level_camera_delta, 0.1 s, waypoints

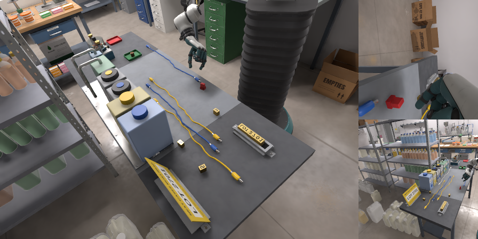R 3 584 874, -28 77 -58, 90 0 -44, 24, tips 15 20 125, 15 74 126, 6 43 74, -10 41 66, -21 39 60. Base. Camera 685, -10 74 67, 99 14 0

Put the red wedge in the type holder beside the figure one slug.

R517505483501513500501t500499500i500500500m500500500r500500500l501500500
